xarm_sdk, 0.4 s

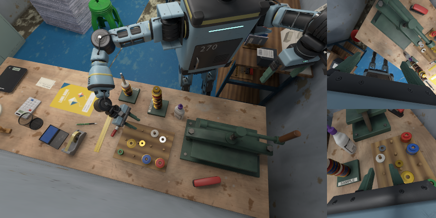R 360 -517 138, 35 62 -70, 87 -49 0, 41. L 427 61 496, 0 0 -100, 0 -100 0, 110. Base. Camera 694 -418 985, -42 7 -91, 20 98 -1
right.set_servo_cartesian([359.5, -517.3, 138.1, -179.9, -45.2, 60.3])
right.set_gripper_position(315)
left.set_servo_cartesian([426.9, 60.5, 496.0, -179.9, 0.0, 0.0])
left.set_gripper_position(850)
base.move(0.0, 0.0, 0.0)

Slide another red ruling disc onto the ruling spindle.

right.set_servo_cartesian([449.3, -480.2, 117.7, -180.1, -45.2, 54.6])
left.set_servo_cartesian([426.8, 60.7, 496.0, -179.9, 0.1, 0.0])
